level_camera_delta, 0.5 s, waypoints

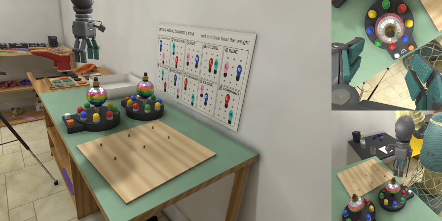R -327 187 970, 0 100 0, -28 0 -96, 80. Camera 1305, 2 39 92, 100 -5 0

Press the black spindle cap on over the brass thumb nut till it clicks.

done
